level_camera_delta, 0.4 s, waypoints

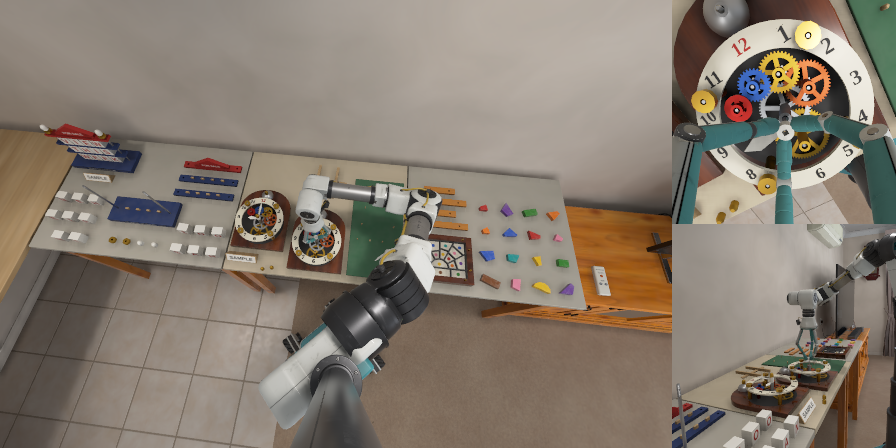R -87 1113 410, 0 100 0, 39 0 -92, 12, tips 0 -11 199, 12 7 199, -11 6 199. Base. Head -39 67. Camera 1229, 0 92 39, 100 0 0

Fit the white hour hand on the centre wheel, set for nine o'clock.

R500506500500500500488t500506498i491495497m509495497
